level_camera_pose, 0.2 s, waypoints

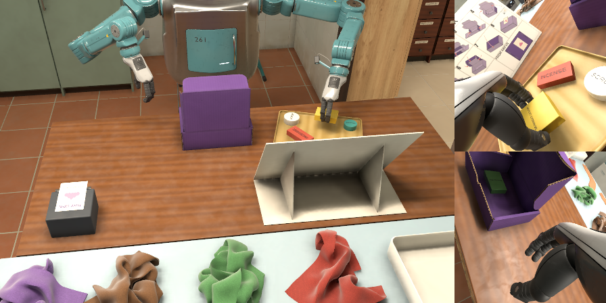R -288 879 1396, -15 97 21, 58 26 -77, 50, tips 15 14 124, 22 79 125, 4 79 125. L 343 959 1377, 0 100 0, 32 0 95, 47, tips 15 -14 124, 21 -76 126, 4 -76 125. Base. Camera 1866, 0 63 77, 100 0 0
R428720599485597521558526423050t500500500i500500500m500500500 L586740594500600500532500595047t500500500i500500500m500500500 B500500500

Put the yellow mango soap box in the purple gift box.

L581736596500600500533500594033t501484498i499510499m500506499 B500499500
